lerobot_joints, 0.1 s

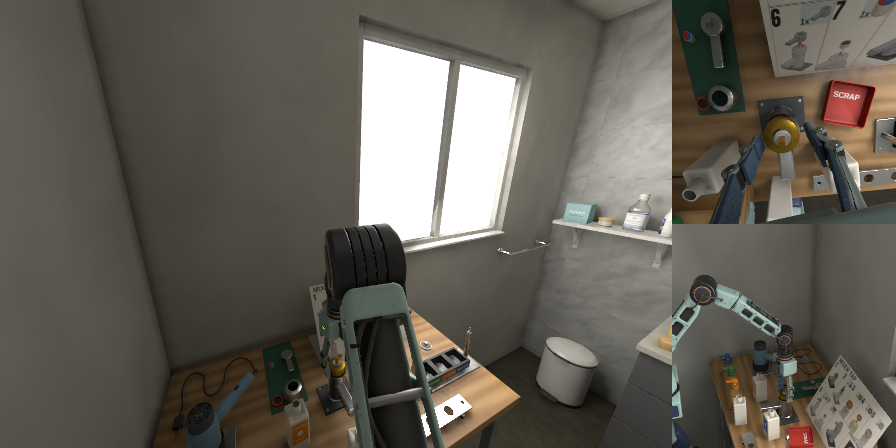R joints 6 31 -8 98 5 51 152, 526 -108 133, 0 -1 -100, 21 -98 1, 67. Torso joints 402. Base. Camera 7 101 728, 90 -35 -26, -36 -93 0
{"j1.pos": 5.8, "j2.pos": 31.3, "j3.pos": -8.2, "j4.pos": 98.2, "j5.pos": 5.0, "j6.pos": 50.9, "j7.pos": 152.1, "grip.pos": 49, "t1.pos": 402.1, "forward.pos": 0.0, "left.pos": 0.0, "turn_left.pos": 0.0}

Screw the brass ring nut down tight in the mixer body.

{"j1.pos": 7.4, "j2.pos": 31.5, "j3.pos": -6.1, "j4.pos": 97.5, "j5.pos": 4.2, "j6.pos": 51.2, "j7.pos": 144.3, "grip.pos": 49, "t1.pos": 402.0, "forward.pos": 0.2, "left.pos": 0.0, "turn_left.pos": 0.0}
